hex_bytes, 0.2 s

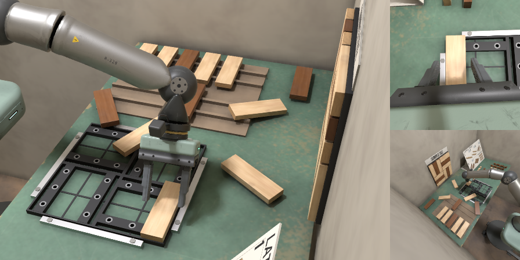R -66 712 652, -13 82 -56, -97 0 23, 62. Camera 765, 0 64 77, 100 1 0

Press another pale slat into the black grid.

82F81F75F8FE8836B46FF
